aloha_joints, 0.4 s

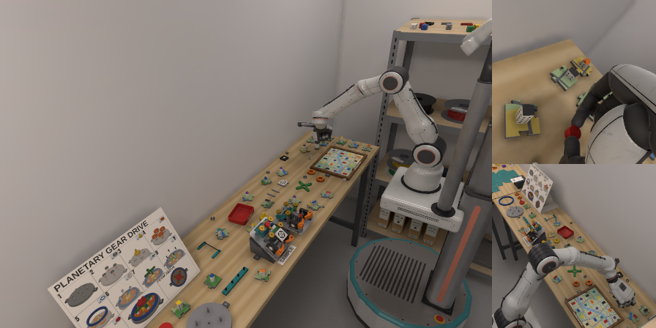R joints 1 28 104 -66 54 92, 654 -124 31, 0 0 -100, 33 -94 0, 6, tips 24 47 154, 25 84 156, 9 63 89, -14 60 81, -31 59 73. Torso joints 504. Base. Camera -60 1421 1004, 54 -65 -54, -80 -60 -8
[0.010, 0.486, 1.822, -1.143, 0.948, 1.599, 0.04, 0.024, 0.047, 0.154, 0.025, 0.084, 0.156, 0.009, 0.063, 0.089, -0.014, 0.060, 0.081, -0.031, 0.059, 0.073, 0.504, 0.000, 0.000, 0.000]

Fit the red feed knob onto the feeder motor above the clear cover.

[-0.007, 0.457, 1.849, -1.143, 0.929, 1.583, 0.00, 0.025, 0.052, 0.152, 0.026, 0.079, 0.154, 0.009, 0.063, 0.089, -0.015, 0.062, 0.079, -0.030, 0.059, 0.072, 0.505, 0.000, 0.000, 0.000]
